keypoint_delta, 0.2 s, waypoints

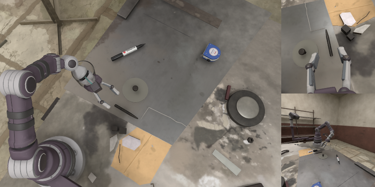R -73 715 203, 57 74 -34, -51 0 -86, 44. Camera 801, 4 95 30, 100 -4 0

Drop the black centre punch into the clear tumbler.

R510526495495500491505500509
